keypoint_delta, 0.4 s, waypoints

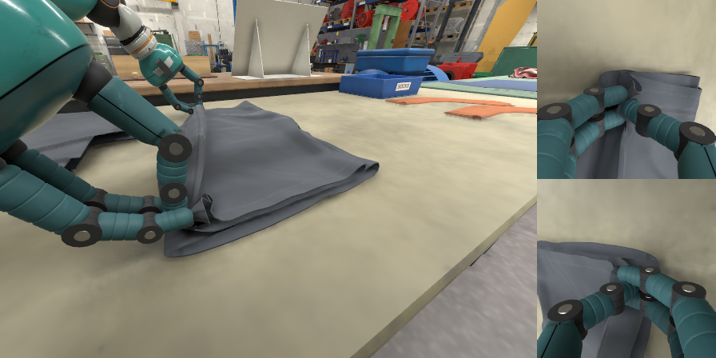R -74 99 119, 46 85 26, -74 52 -42, 0, tips 0 3 141, 12 0 144, -12 0 144. L -189 102 539, 40 79 46, 71 -58 40, 0, tips 0 4 141, 12 -7 144, -12 -8 144. Base. Head 2 32. Camera 133, 0 53 85, 100 0 0

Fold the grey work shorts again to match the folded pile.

R487493492507496503507497503t500519487i500484491m500484490 L489495494506494503507495503t500481488i500517492m500518491 B500500500
